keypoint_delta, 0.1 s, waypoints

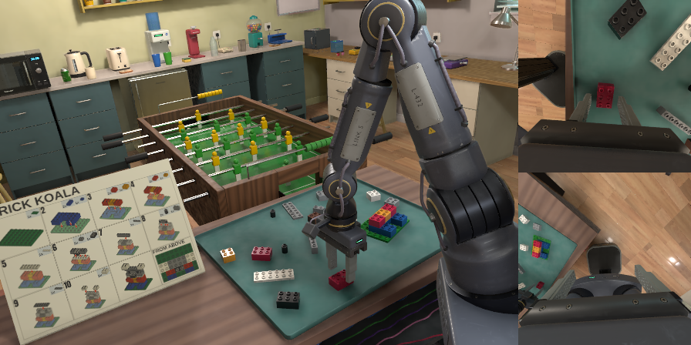R 642 262 868, 0 100 0, 96 0 -28, 110. L 126 600 755, 0 100 0, -53 0 85, 48. Base. Camera 642, -4 41 91, 100 10 0

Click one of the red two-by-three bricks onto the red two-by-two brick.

R501500500 L500518500500500500500500500 B500500500
